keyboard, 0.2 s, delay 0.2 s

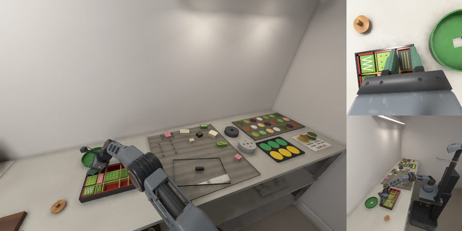R -455 632 468, -68 70 -20, -28 0 96, 30. Base. Head -18 31. Camera 691, 0 51 86, 100 0 0

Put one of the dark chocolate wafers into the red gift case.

> z6
